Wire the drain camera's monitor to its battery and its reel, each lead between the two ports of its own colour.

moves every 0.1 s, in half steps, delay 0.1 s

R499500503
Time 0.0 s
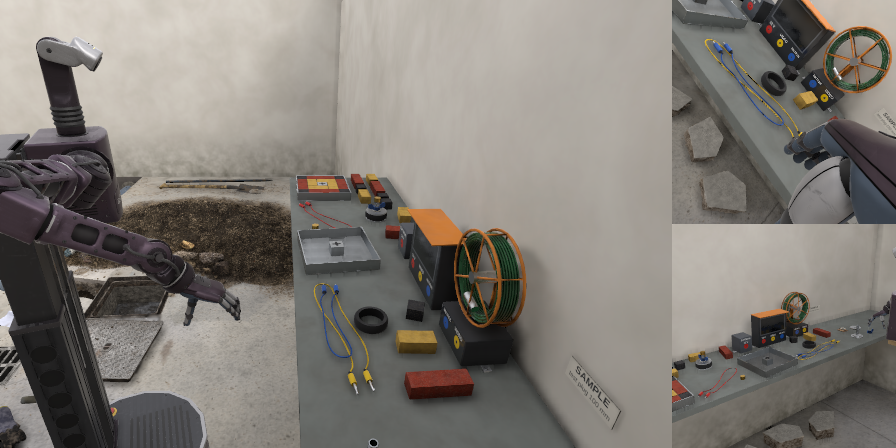C525 R440641425500600500591500541081t513490603i518589604m503590605r489590602l476588586e372558389

Rm500499500
Ri498500500m500484499r500491501l500498501
Ri496500500m500463488r500464495l502480506
Ri496500500m501452468r502446473l505455497
Ri497500500m502463463r502455456l506448474
Rm502483472l504465460
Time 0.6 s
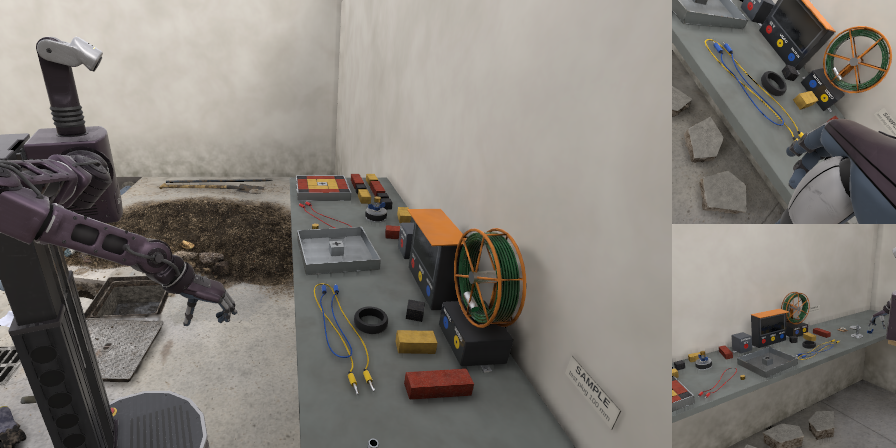C525 R440641425500600500591500541063t513490603i514589604m504541578r491537579l480545584e372558389

Rr501496480
Rm500498494l500499486
Rm500500496r500500498l501500498
Rr500501496l500501498
R503498505499500498500r500501497
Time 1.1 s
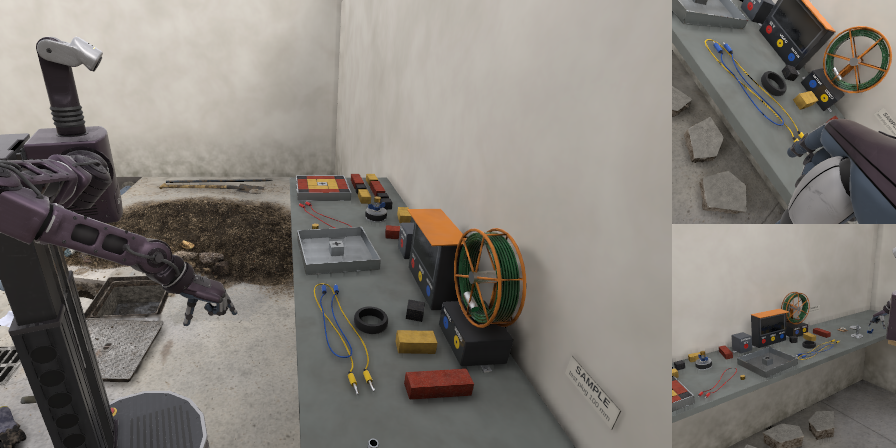C525 R440641425500600500591500541061t513489603i513589604m505537563r492533558l482532552e372558389

R508496505499498496500
R513494506500496493500r500500499
R520494506500496493500e514496503
R527492509501494490500e519496504
R531488511501492487500e517494504
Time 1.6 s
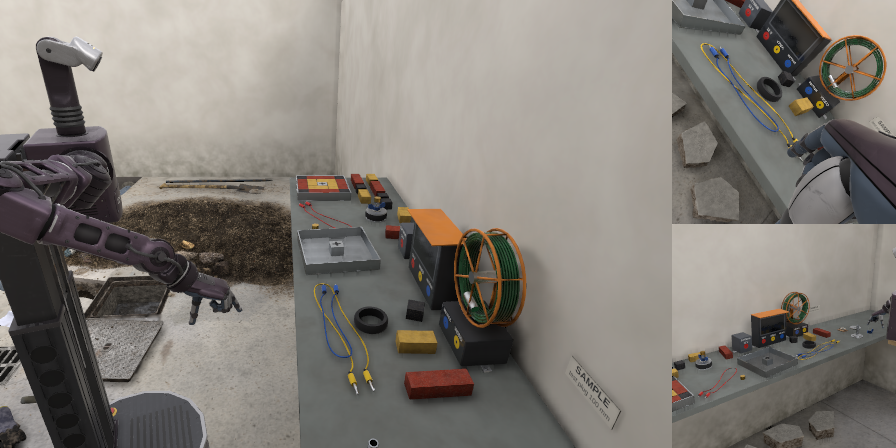C525 R444639426506600501590495543061t513489603i513589604m505537563r492534556l482533550e374558389

R534484516501490483500e517500504
R537482517502488482500
R540480522502486482500
R542480525503484479500e524504504
R543478529505480478500e527504504
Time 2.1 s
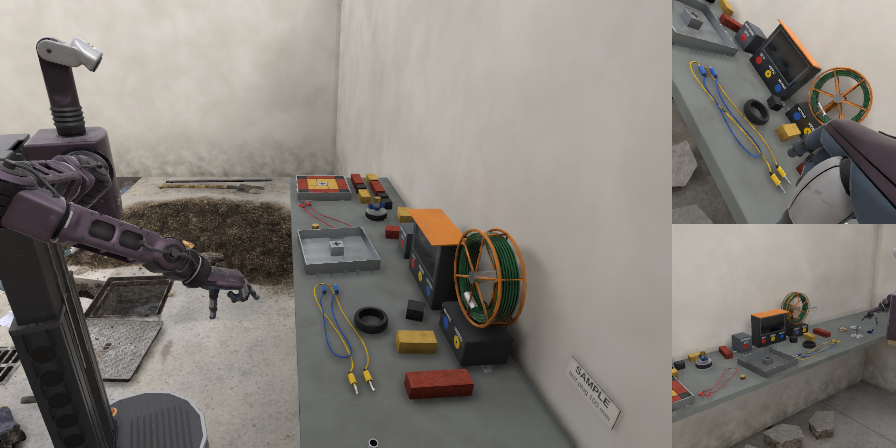C525 R455635430521598504582480553061t513489603i513589604m505537563r492534556l482533550e379558390

R539478534506476480500
R538476537507474478500
R534478542507472478500e529512505
R529480545509468480500e529516505
R522482548508466483500e529518505
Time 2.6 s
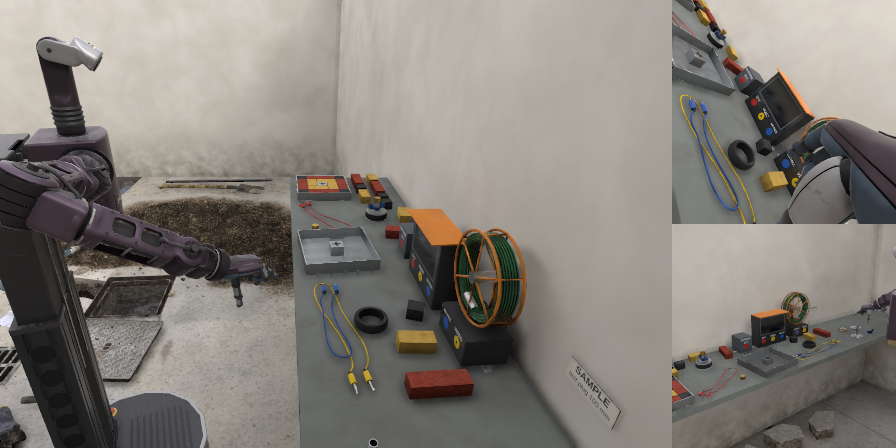C525 R465629440536592517562463569061t513489603i513589604m505537563r492534556l482533550e386560391

R514486548507462486500e530520506
R507492548507460488500e530522506
R499500546505456492500e530526506
R491506541503456493500
R482512535501454497500
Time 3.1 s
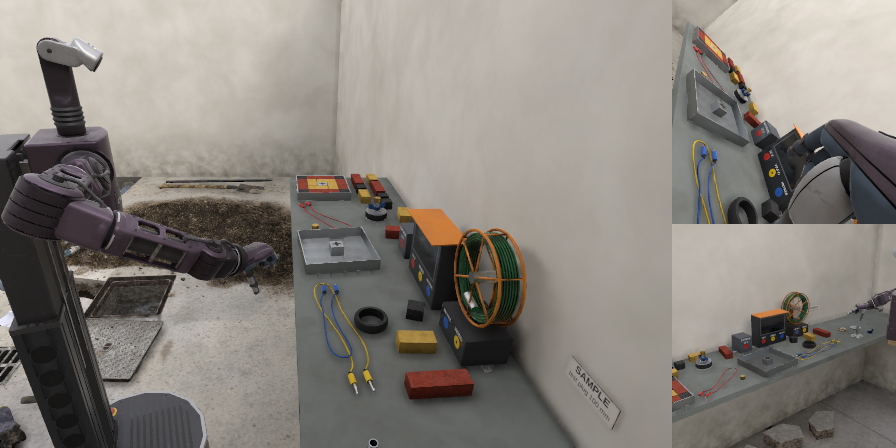C525 R465628452534587536527454585061t513489603i513589604m505537563r492534556l482533550e394566393

R477520527498454501500
R475526521493454504500
R477528515492458503500
R482524512493462500500
R491516515496470493500
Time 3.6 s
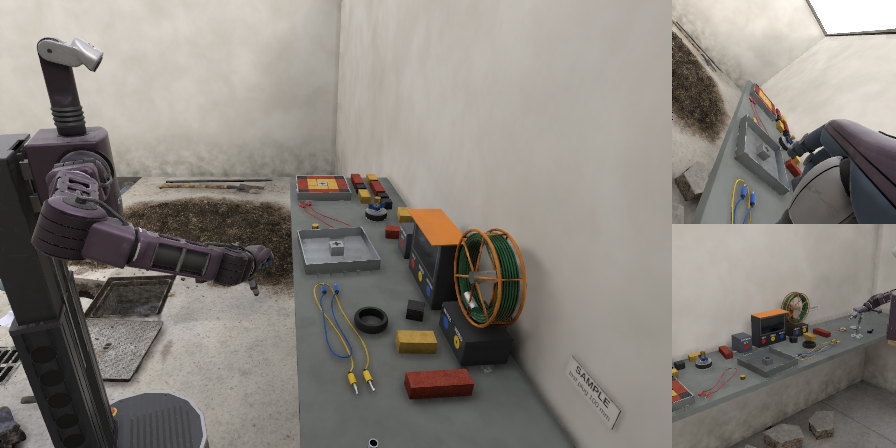C525 R460634457519589541497459591061t513489603i513589604m505537563r492534556l482533550e400577394

R503502519500478486500
R514486522506484477500
R522472524510492472500
R528462518514498467500
R532454508517504463500
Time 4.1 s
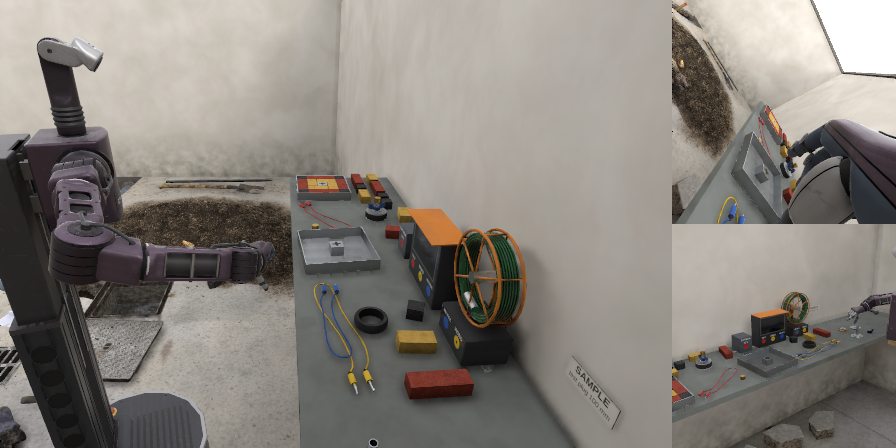C525 R464630461531582549477457587061t513489603i513589604m505537563r492534556l482533550e401585395

R534450490515510461500
R532450472514516462500
R529450453511520462500
R526450433509526463500
R522446412510534465500
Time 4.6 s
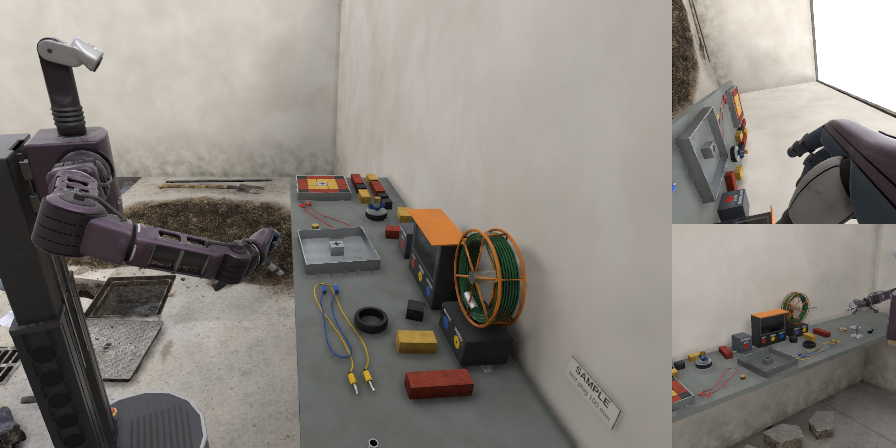C525 R473617452562561550475455586061t513489603i513589604m505537563r492534556l482533550e397569394

R513436396517542467500
R501414380535550470500
R482382366567554475500
R457358361606548476500
R431360368635528477500
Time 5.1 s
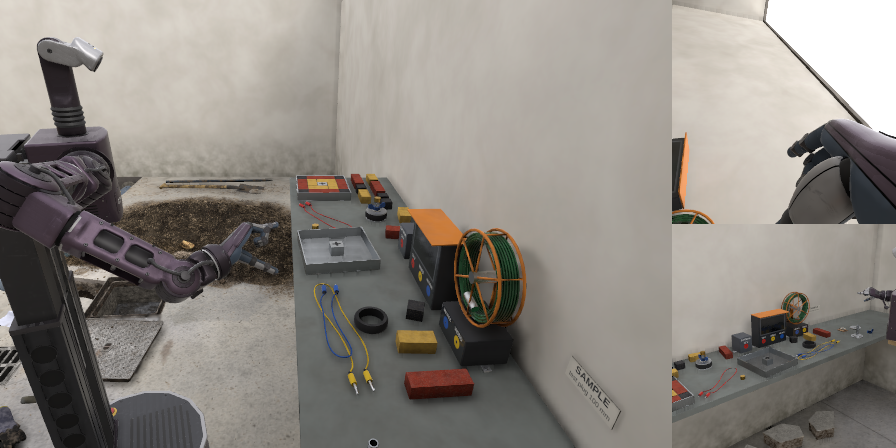C525 R470586417592517536495416554061t513489603i513589604m505537563r492534556l482533550e380559390

R411384377651504471500
R397424386651480461500e401656464
R383462390654464447500e396728484
R366502389666446428500e408790524
R351544399675430403500
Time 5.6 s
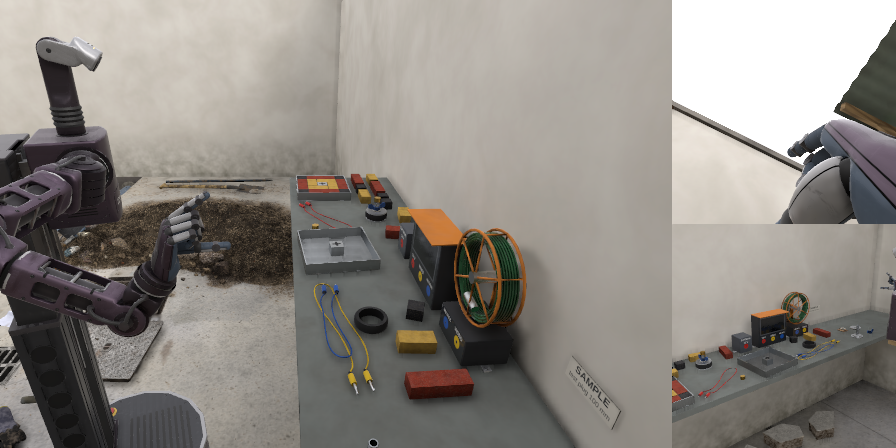C525 R450570394586461534472410468061t513489603i513589604m505537563r492534556l482533550e360584385

R354574426671426382500e485850627
R380590459654436374500e531822658
R418586484631458386500e568766668
R460566497604484421500e582682645
R493536493571510473500
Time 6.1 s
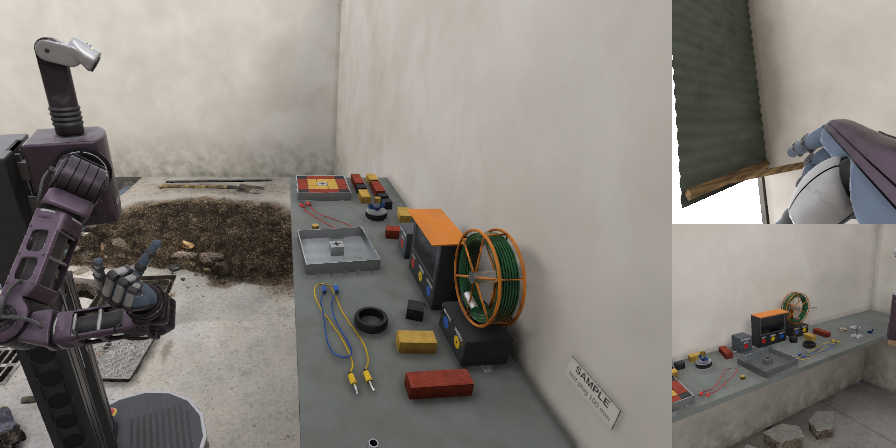C525 R426582381526407475458512410061t513489603i513589604m505537563r492534556l482533550e362638410

R506514480545524521500
R507514467535530546500
R509518466534532559500
R513522468530530569500
R515526471527526575500
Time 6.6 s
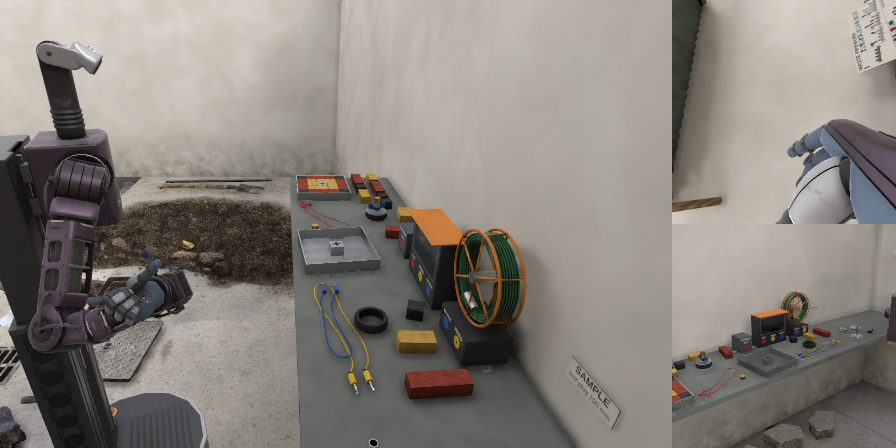C525 R429588372549434443433513427061t513489603i513589604m505537563r492534556l482533550e366643414

R513534475524524577500
R511542476522520581500
R511544481519514581500
R510544486518510579500
R509548492516506580500
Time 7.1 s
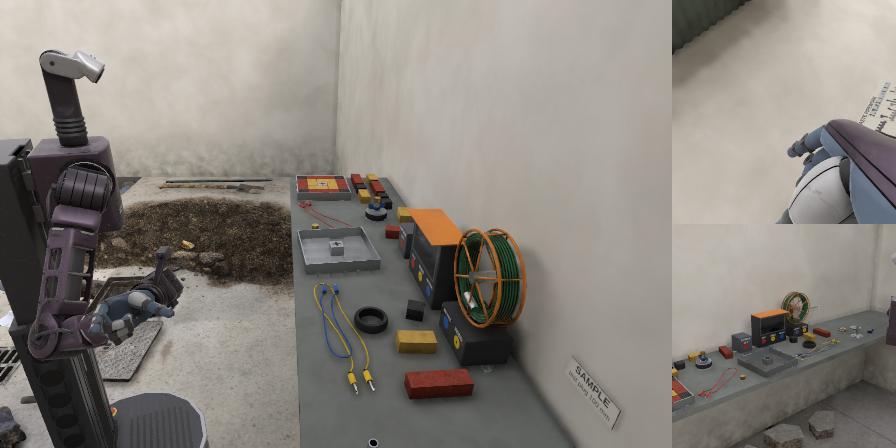C525 R432600366566489426426475438061t513489603i513589604m505537563r492534556l482533550e365649413

R511548498512502581500
R512546504509498580500
R514540510505494578500
R517538515501488575500
R523530521497482576500
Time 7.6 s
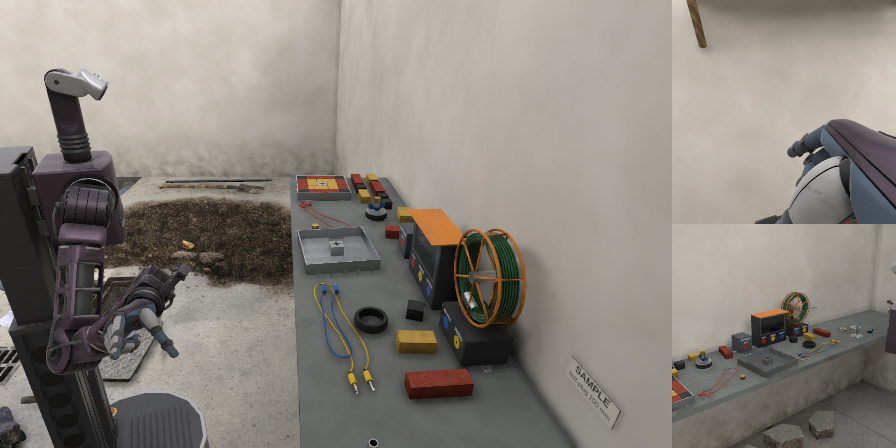C525 R436613366558539428459438433061t513489603i513589604m505537563r492534556l482533550e370658415

R527524528495478577500
R533514533492474576500
R542504539488468577500e534488516
R547492543485462576500e523466506
R547480546487458573500e511450495
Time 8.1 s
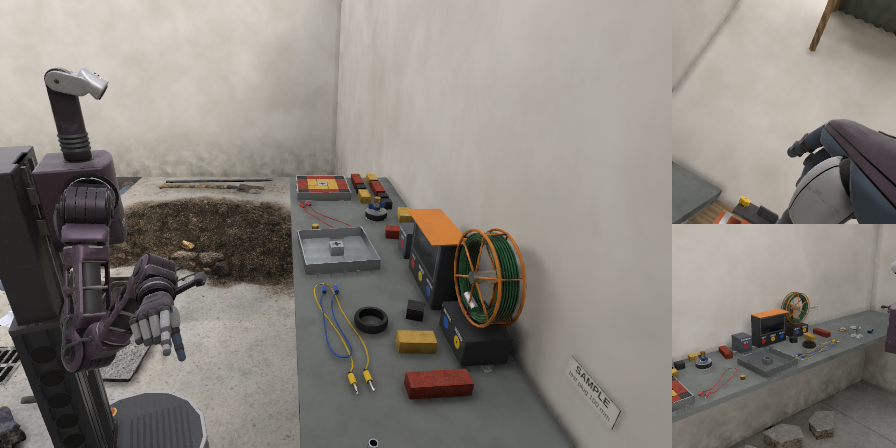C525 R445617375539567436523426437061t513489603i513589604m505537563r492534556l482533550e376655417

R540472543494458564500e508450490
R528472532507464551500e503458493
R513476520522474538500e498468501
R502480511540478529500e494476509
R494486502556478521500
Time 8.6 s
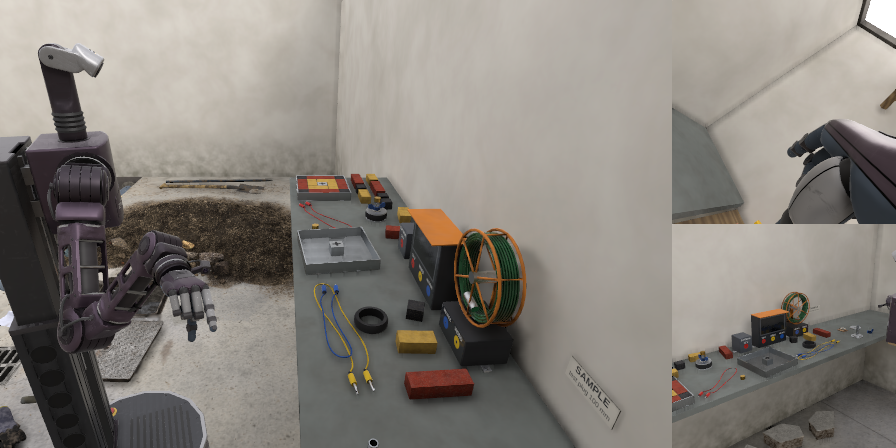C525 R451613381529574439557436450061t513489603i513589604m505537563r492534556l482533550e377643418

R489492498569476517500
R484498498582474516500
R483500499599472512500
R482508505615468511500
R480514513630466509500
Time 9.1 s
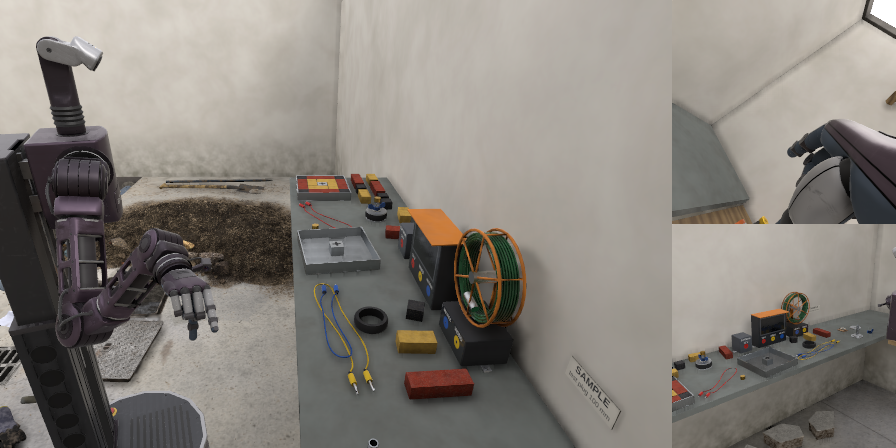C525 R452614382531576443554436445061t513489603i513589604m505537563r492534556l482533550e376642418

R474510519633456514500
R469508525639446515500
R468510535649440513500
R463508538652430518500
R456504543652418521500
